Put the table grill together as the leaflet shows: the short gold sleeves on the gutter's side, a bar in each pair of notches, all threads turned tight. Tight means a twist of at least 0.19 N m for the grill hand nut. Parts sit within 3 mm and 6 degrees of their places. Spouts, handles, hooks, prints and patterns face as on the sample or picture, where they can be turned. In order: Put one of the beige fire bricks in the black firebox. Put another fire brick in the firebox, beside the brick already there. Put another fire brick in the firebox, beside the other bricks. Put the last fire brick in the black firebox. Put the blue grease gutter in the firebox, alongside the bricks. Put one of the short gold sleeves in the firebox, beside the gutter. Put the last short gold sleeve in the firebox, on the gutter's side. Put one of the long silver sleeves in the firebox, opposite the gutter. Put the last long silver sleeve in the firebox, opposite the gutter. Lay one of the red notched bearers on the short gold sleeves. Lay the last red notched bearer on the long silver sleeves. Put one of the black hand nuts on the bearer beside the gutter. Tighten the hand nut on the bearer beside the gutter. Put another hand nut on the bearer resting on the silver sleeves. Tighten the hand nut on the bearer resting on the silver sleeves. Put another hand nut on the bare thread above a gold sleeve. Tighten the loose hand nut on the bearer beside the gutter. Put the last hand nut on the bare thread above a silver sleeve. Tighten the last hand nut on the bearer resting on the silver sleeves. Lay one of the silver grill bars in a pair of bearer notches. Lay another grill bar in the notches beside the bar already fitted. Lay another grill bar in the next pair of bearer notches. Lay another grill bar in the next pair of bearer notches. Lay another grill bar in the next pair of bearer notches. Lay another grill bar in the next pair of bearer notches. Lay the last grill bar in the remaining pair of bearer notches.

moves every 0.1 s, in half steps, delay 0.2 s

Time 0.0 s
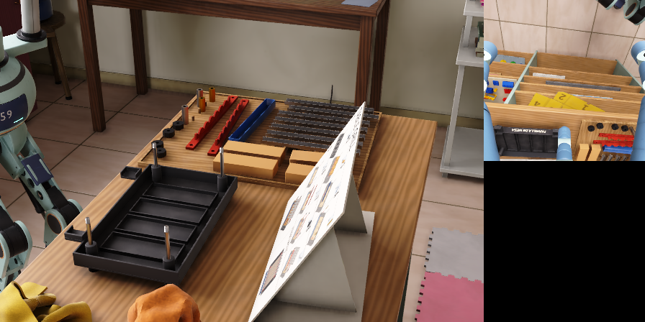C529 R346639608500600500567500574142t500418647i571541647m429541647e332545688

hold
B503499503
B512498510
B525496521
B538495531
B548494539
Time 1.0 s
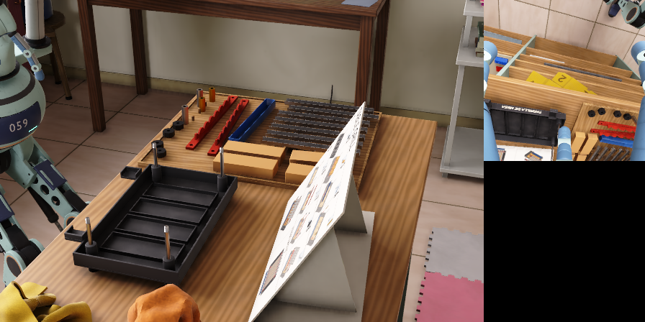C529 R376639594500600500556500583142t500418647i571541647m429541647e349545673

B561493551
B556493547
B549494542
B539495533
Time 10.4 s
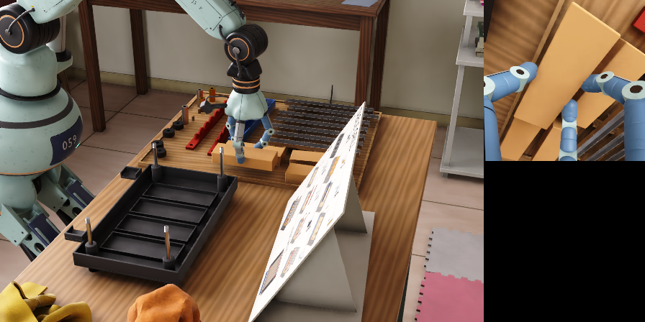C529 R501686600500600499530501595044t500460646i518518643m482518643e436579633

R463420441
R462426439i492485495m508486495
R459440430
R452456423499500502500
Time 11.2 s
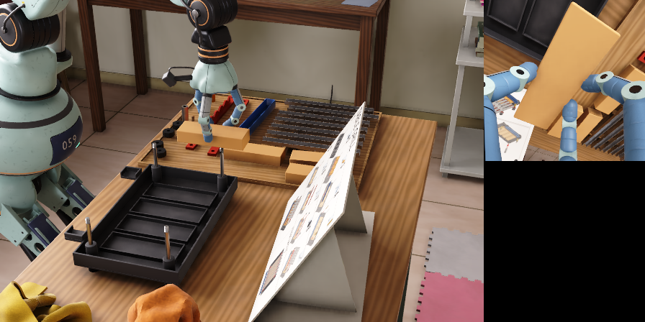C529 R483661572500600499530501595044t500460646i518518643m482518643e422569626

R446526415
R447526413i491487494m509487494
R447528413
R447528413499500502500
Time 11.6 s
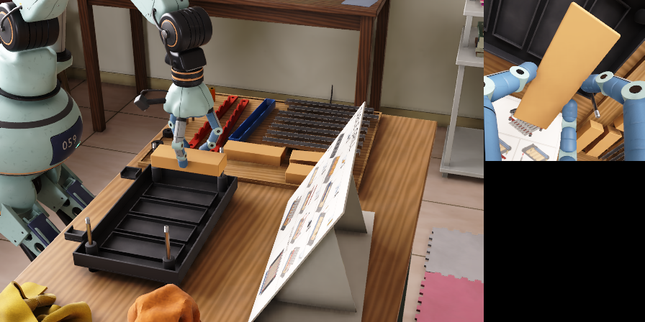C529 R472666553500600499530501595044t500460646i518518643m482518643e419573617

R447528416
R447530416
R451530421497500500500
R454532429
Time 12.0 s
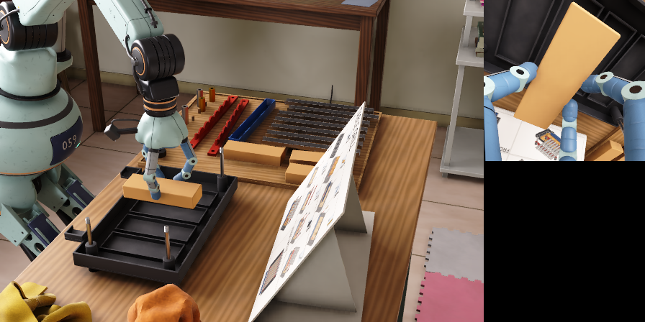C529 R460672534499600499530501595044t500460646i517518643m482518643e417581605

R469534452
R486532476
R496520492
R498506499
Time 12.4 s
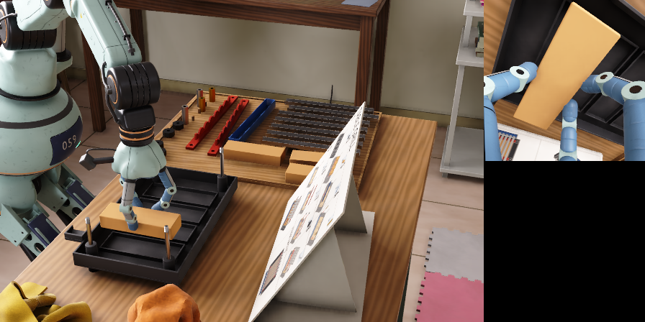C529 R452679521499600498530502595044t500460646i517518643m482518643e414591596

hold
hold
R502510501499498504500
R503520503500498510500
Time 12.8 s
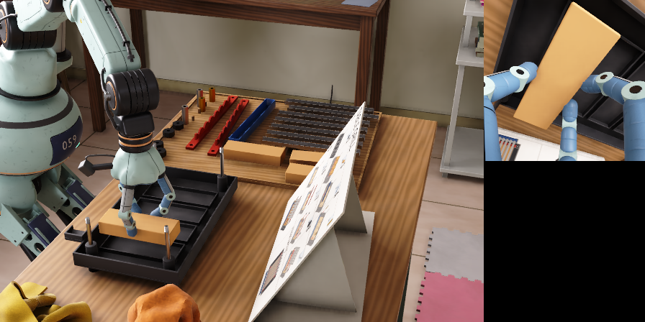C529 R452681520499600498530503595044t500460646i517518643m482518643e414593595

R506524502500498510500
R504524501499500507500
R502522501
R500518500
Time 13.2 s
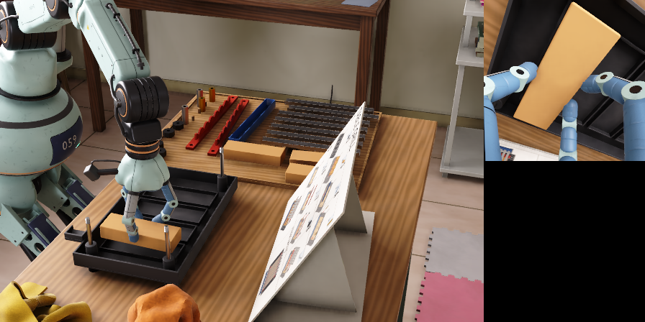C529 R453685521493600497529505596044t500460646i517518643m482518643e416596594

R503510500
R503506500
R500506500498500496500
R497508500498500490500
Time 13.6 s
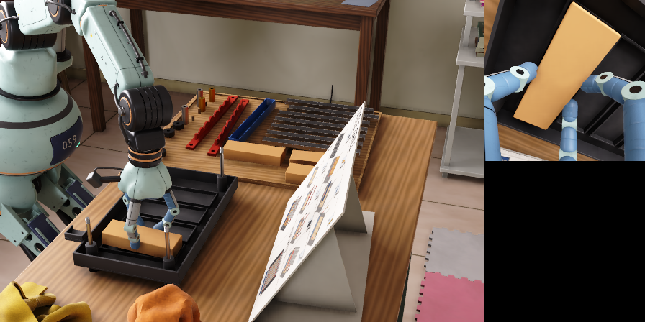C529 R453688521492600497529505596044t500460646i517518643m482518643e417598594

R496508502498500490500
R497506500
hold
R500500500498500499500
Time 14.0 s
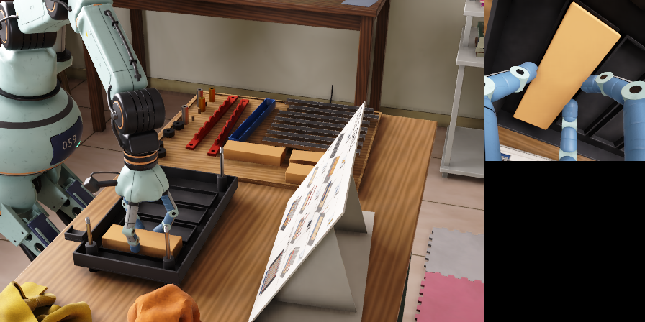C529 R453690521497600496529505596044t500460646i517518643m482518643e415596594

hold
hold
Rt500517495i492492496m508492496
Rt500506499i498497499m502497499
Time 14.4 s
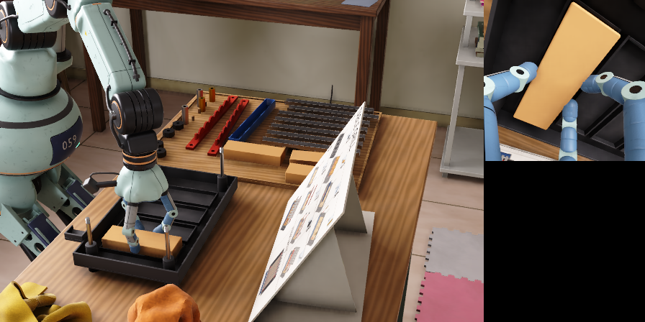C529 R453691521498600495529505595044t500461646i517519643m483519643e415595594

R500500500t500499500i501500500m499500500
Rt500496500i504501500m496501500
Rt500495500i505502501m495502501
Rt500490500i519507503m481507503
Rt500493500i519504503m481504503
Rt500499500i515502502
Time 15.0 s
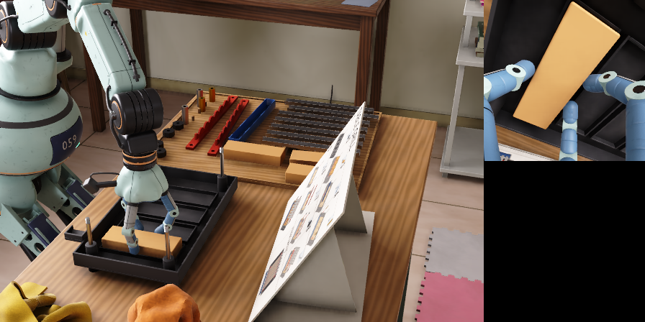C529 R453691521498600495529505595053t500455647i521521643m479521643e415596594

Rt500503500m493500501
Ri503499501m497499501
Rt500502500
Ri501500500
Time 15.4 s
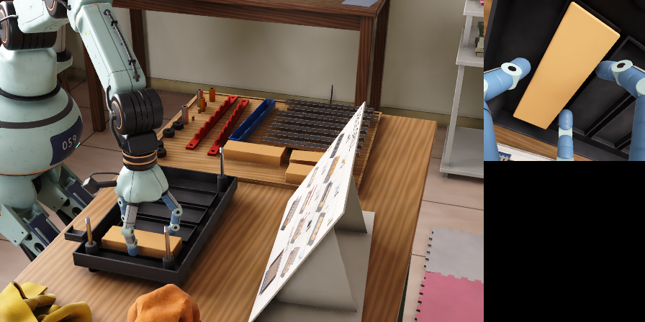C529 R453691521498600495529505595076t500452647i539524646m461524646e415596594

Ri501500500m499500500
hold
R500498500
R500486500
R500474500
R500468500
R500470500
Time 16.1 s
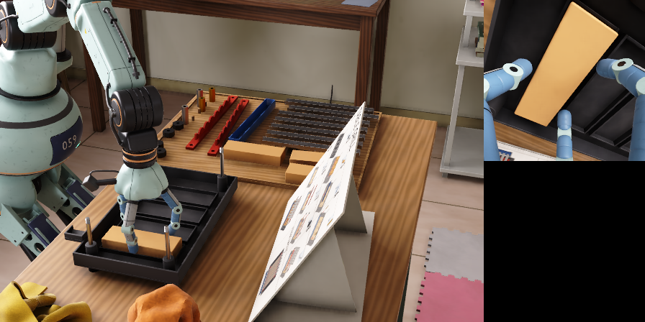C529 R453689521498600495529505595077t500453647i540523647m460523647e415595594

R501480498
hold
R498500499
hold
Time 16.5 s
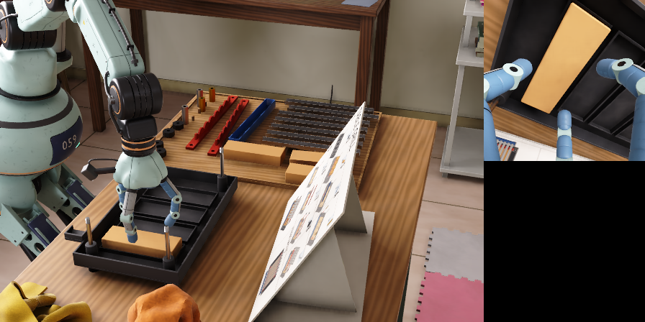C529 R453683521498600495529505595077t500453647i540523647m460523647e414592596

hold
hold
R509498515t500503500i496498500m504498500
R520494532500498500500t500509499i489493498m511494498
R538492554t500504499i495497499m505497499
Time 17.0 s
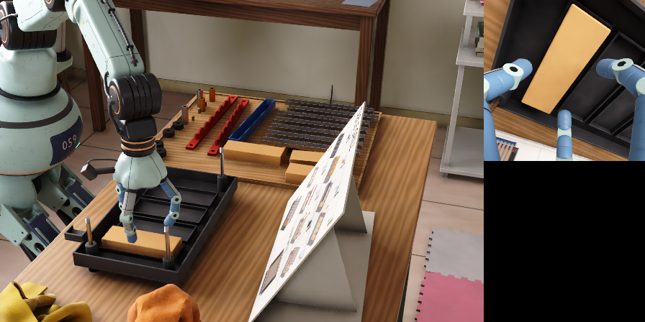C529 R452683520498600495529505595077t500453647i540523647m460523647e414593595

R553492571500498497500t500499500i502501500m498501500
R561494580500498497500
R564494583500498497500
R568494584500498497500
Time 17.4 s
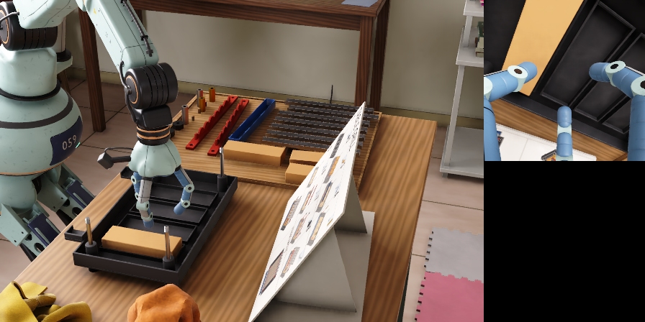C529 R460682531499600495528505596065t500458646i534520646m465520646e417586602

R570494582500498497500
R571494581500498497500
R573494578500498497500
R573496578500498497500
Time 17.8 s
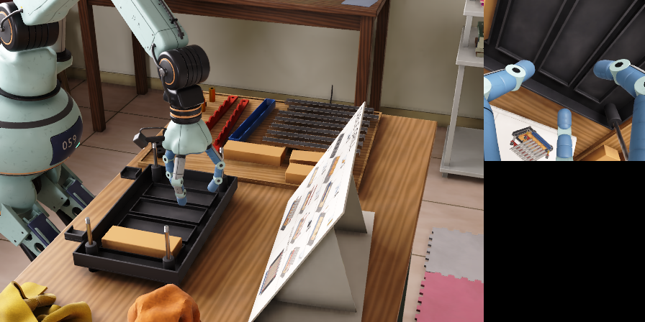C529 R473681547501600494527505596071t500456646i538522646m462522646e423580612

R573496575500498497500
R575496576500498497500
R578498576500498497500
R577500573500496497500
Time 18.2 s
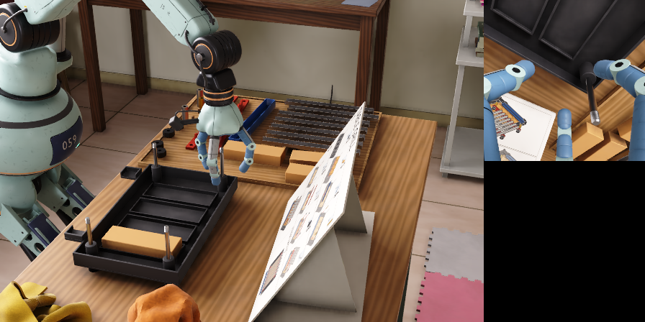C529 R490680566503600493526506596071t500456646i538522646m462522646e429579620

R580500573
R580498573500498497500
R581498571498498496500
R583498570
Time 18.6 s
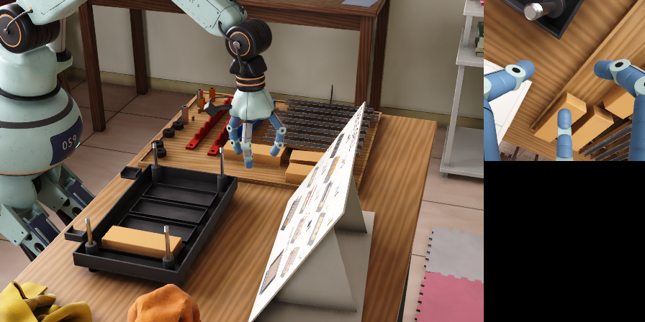C529 R507679582505600493524506597071t500456646i538522646m462522646e436583627

R582502567500498497500
R580504563
R576508556500498497500
R552518537
